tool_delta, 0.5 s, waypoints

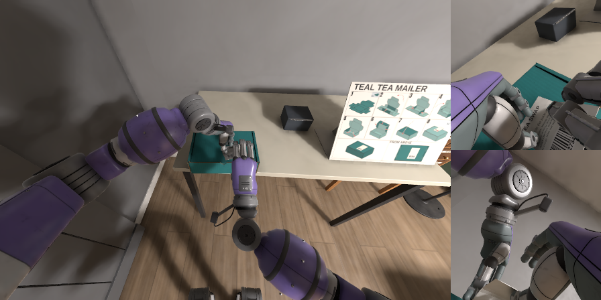R 38 365 299, 0 27 96, 1 -96 27, 45, tips 15 14 124, 21 74 126, 4 74 125, -12 75 122. L 7 419 368, 12 99 -12, -37 -7 -93, 27, tips 15 -27 124, 21 -66 126, 4 -72 128, -12 -67 122. Base. Head 0 50. Camera 517, 0 77 64, 100 0 0

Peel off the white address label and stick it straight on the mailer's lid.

R500501500500500500494t500505501i500500500m500500500r500499500 L431544420499501500513t500508500i500492500m500497498r500492500 B500500500
